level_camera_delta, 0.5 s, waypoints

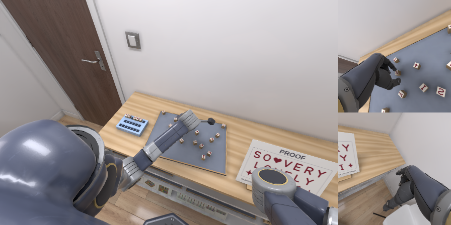R 536 445 -61, 0 100 0, 98 0 19, 72, tips 15 -12 123, 15 106 124, 6 44 75, -10 40 66, -22 39 60. L 94 628 461, -1 100 0, -2 0 -100, 13, tips 15 -27 125, 15 -67 126, 7 -43 74, -10 -40 66, -21 -39 59. Base. Head 32 47. Camera 701, 0 73 68, 100 0 0

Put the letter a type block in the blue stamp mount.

R501500500500500500499t500500500i500500500m500500500r500500500l500501501 L638510455500479499499t500500500i500501500m500500500r500500500l500500499 B500500500
